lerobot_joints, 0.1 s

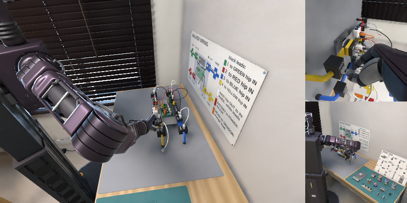R joints 30 83 -87 118 -54 -37 65, 394 -330 117, 67 -42 -62, 56 82 5, 3, tips 13 28 104, 14 49 106, 5 38 52, -9 36 47, -18 35 43. Torso joints 715. Base. Camera 69 -692 646, 50 63 -60, 74 -67 -8
{"j1.pos": 29.7, "j2.pos": 82.9, "j3.pos": -87.1, "j4.pos": 117.7, "j5.pos": -53.9, "j6.pos": -37.0, "j7.pos": 64.7, "grip.pos": 3, "thumb_x.pos": 13.1, "thumb_y.pos": 28.1, "thumb_z.pos": 104.2, "index_x.pos": 13.8, "index_y.pos": 49.2, "index_z.pos": 106.1, "middle_x.pos": 5.5, "middle_y.pos": 37.5, "middle_z.pos": 52.5, "ring_x.pos": -8.8, "ring_y.pos": 36.2, "ring_z.pos": 46.7, "little_x.pos": -18.3, "little_y.pos": 34.9, "little_z.pos": 42.5, "t1.pos": 715.0, "forward.pos": 0.0, "left.pos": 0.0, "turn_left.pos": 0.0}

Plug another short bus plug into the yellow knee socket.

{"j1.pos": 28.3, "j2.pos": 81.9, "j3.pos": -87.0, "j4.pos": 116.0, "j5.pos": -58.7, "j6.pos": -38.7, "j7.pos": 70.7, "grip.pos": 0, "thumb_x.pos": 13.8, "thumb_y.pos": 38.1, "thumb_z.pos": 101.2, "index_x.pos": 14.7, "index_y.pos": 38.1, "index_z.pos": 102.0, "middle_x.pos": 5.5, "middle_y.pos": 37.6, "middle_z.pos": 52.4, "ring_x.pos": -8.9, "ring_y.pos": 36.4, "ring_z.pos": 46.4, "little_x.pos": -17.7, "little_y.pos": 34.0, "little_z.pos": 43.4, "t1.pos": 714.9, "forward.pos": -0.2, "left.pos": 0.0, "turn_left.pos": 0.0}
